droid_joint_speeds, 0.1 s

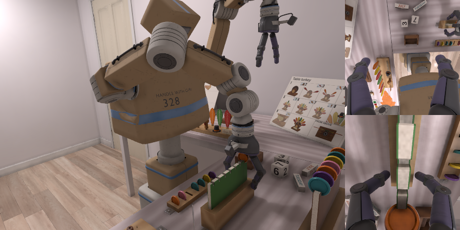R joints 116 -1 -127 86 -54 25 -2, 419 -96 55, 0 0 -100, -100 0 0, 49, tips 0 -33 146, 0 33 147. L joints 161 -4 -142 73 -80 80 -133, 371 173 384, 0 0 -100, 0 -100 0, 126, tips 0 75 146, 0 -74 147. Torso joints 436. Base. Camera 718 -642 424, -71 66 -25, 70 71 -8

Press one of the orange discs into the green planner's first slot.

[-0.07, 0.01, -0.02, 0.00, 0.02, -0.06, 0.00, 0.61, 0.000, 0.000, 0.000, 0.000, 0.000, 0.000, -0.01, -0.03, -0.05, -0.03, 0.03, 0.03, -0.01, 0.00, 0.000, 0.000, 0.000, 0.000, 0.000, 0.000, -0.001, 0.000, 0.000, 0.00]
